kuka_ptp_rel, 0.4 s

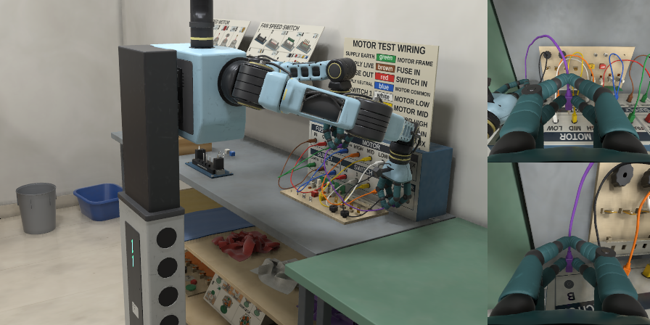R joints 71 45 -89 76 87 -71 -61, 537 -249 861, 0 14 -99, -2 99 14, 0, tips 18 -3 131, 19 6 132, -19 11 131, -19 -10 131. L joints 82 -5 -80 71 78 -98 -16, 454 -96 1015, 0 0 -100, 0 100 0, 0, tips 19 3 131, 19 -6 132, -19 -11 131, -19 11 131. Torso joints 746. Base. Camera -659 -1400 1437, 50 82 -27, 86 -52 1

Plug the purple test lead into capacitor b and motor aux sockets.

R: PTP_REL {A1 0.37, A2 -2.19, A3 0.48, A4 -3.89, A5 0.60, A6 -0.68, A7 -1.83}
L: PTP_REL {A1 0.01, A2 0.00, A3 0.02, A4 -0.05, A5 0.01, A6 -0.01, A7 -0.05}
